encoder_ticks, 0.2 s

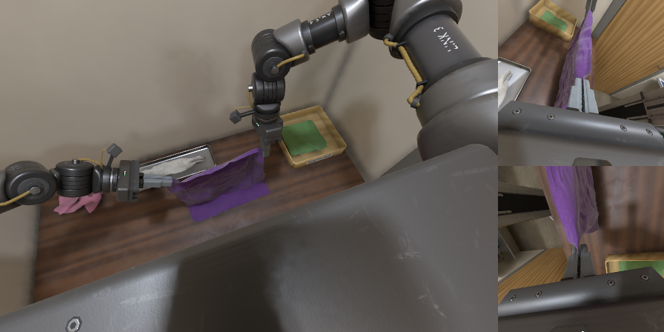R joints 92 26 -118 105 -62 12 78, 421 -186 240, -29 8 -95, 96 0 -30, 2. L joints 68 47 -107 104 -18 25 -116, 420 113 249, -14 -88 -46, -96 0 29, 2. Torso joints 944. Base. Camera 110 -22 820, 43 -16 -89, -34 -94 0
3091,2346,702,3241,1342,2189,2934,2,2819,2588,835,3228,1841,2334,725,2,944,0,0,2048

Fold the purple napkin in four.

3074,2334,695,3185,1351,2192,2894,3,2813,2563,835,3173,1842,2361,713,3,944,0,0,2048
